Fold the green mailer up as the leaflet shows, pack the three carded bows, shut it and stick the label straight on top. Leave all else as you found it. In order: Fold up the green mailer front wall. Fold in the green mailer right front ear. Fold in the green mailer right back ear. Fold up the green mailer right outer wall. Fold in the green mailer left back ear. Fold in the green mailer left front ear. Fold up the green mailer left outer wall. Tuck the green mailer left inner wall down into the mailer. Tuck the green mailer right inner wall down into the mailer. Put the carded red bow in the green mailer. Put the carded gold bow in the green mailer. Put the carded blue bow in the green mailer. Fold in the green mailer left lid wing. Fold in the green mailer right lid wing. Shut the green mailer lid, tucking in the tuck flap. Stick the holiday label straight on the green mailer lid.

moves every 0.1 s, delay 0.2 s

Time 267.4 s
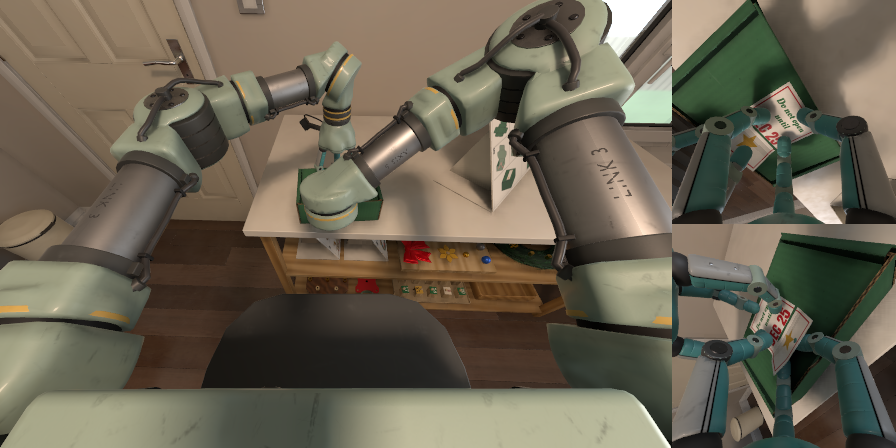C552 R497599356502564577498577436028t500476646i518511644m481510646e552523324 L498600373500600502499498600035t500525646i522486646m477487647e443544327 E500552

Ri512505503m497503501
Rm497503501 Li503500501
R502501498i508505503 Lt500503501
R501500492i504505503m498503501
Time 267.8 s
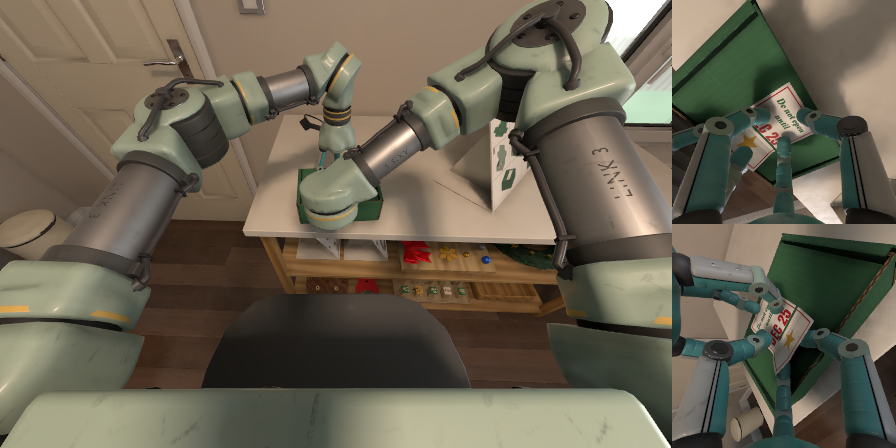C552 R497599356502564577498577436035t500476647i526512645m479511646e552523324 L498600373500600502499498600035t500525646i522486646m477487647e443544327 E500552

R501498485i503505503m499503501 Li504500501
R501494477500499500500i501505503
R501490475i499505502 Lt500504501m500499500
R501483483502497500500i497504501m501500500
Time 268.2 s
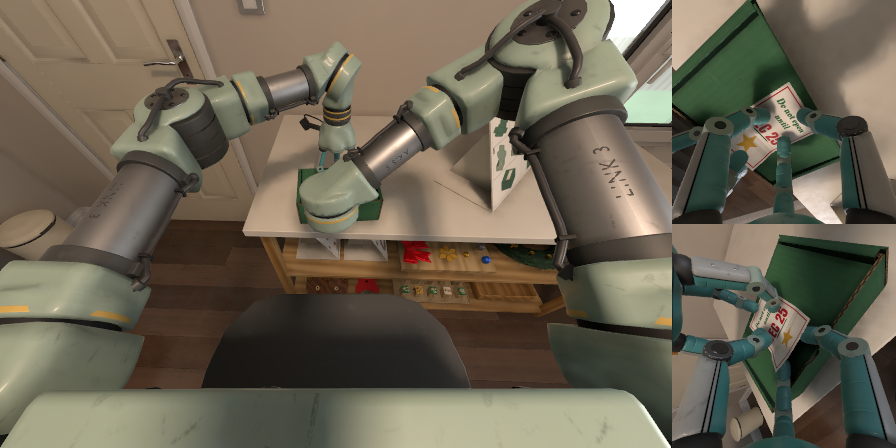C552 R497598353502564577498577436038t500476647i529513647m478513647e552522324 L497600373500600502499498600035t500525646i522486646m477487647e443544327 E500552

R502479492503496500500i495503500m501499499 Li504501501
R501482499i495497499m501498499 Lt500505502
R501489501i495495498
Li504500501
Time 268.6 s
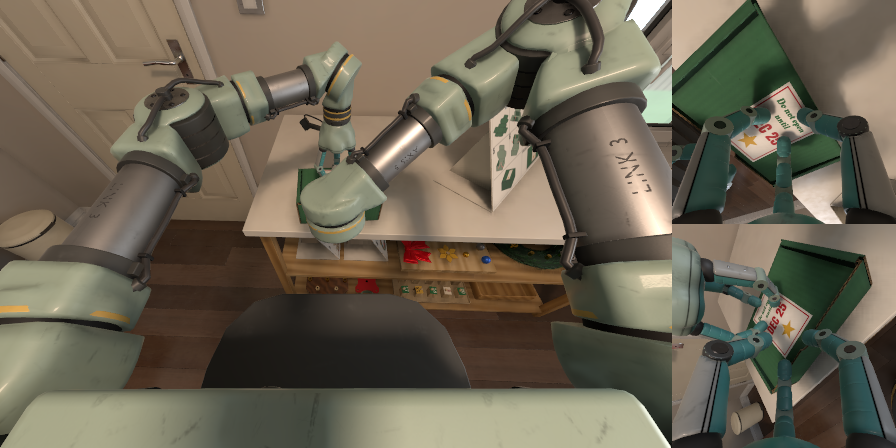C552 R497593348500562578500578438037t500476647i525517648m478513647e551518322 L497600373500600502499498600035t500525646i522487646m477487646e443544327 E500552

Li504500501
Lt500505502
hold
Lt500506502
Li504499501
R500500500 Li504499502
Lm499499501
Lt500507503
R499499500 Li503498502
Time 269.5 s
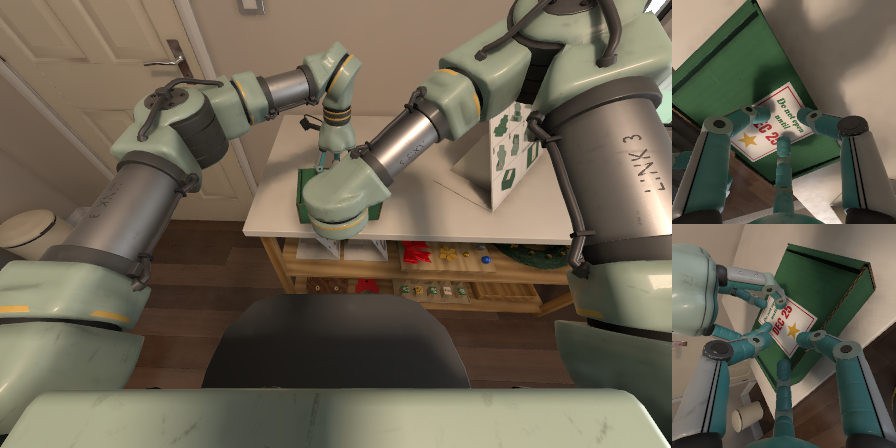C552 R498592349499562579501579438033t500476647i521513647m478512646e553516321 L497600373500600502499498600036t500525646i523488646m477487646e443544327 E500552

hold
Lt500507502
hold
R502500504500499500500
R504501512500497500500 Li503497501m499500500
R506505520500496500500
